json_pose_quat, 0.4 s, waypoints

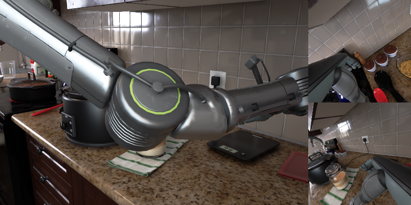R 621 -447 171, -33 71 -62, 91 42 0, 114, tips 18 -13 147, 25 124 148, 4 125 149, -15 125 144, -34 123 122. L 689 495 307, 0 0 -100, -100 0 0, 114, tips 18 13 147, 25 -124 148, 5 -124 149, -15 -125 145, -33 -123 122. Camera 37 -846 403, 66 71 -26, 73 -68 0
{"right": {"position": [0.621, -0.447, 0.171], "rotation": [0.368, -0.482, -0.759, -0.236], "gripper": 0.114, "thumb": [0.018, -0.013, 0.147], "index": [0.025, 0.124, 0.148], "middle": [0.004, 0.125, 0.149], "ring": [-0.015, 0.125, 0.144], "little": [-0.034, 0.123, 0.122]}, "left": {"position": [0.689, 0.495, 0.307], "rotation": [0.001, 0.707, -0.707, -0.001], "gripper": 0.114, "thumb": [0.018, 0.013, 0.147], "index": [0.025, -0.124, 0.148], "middle": [0.005, -0.124, 0.149], "ring": [-0.015, -0.125, 0.145], "little": [-0.033, -0.123, 0.122]}}

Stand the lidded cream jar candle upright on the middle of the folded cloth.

{"done": true}
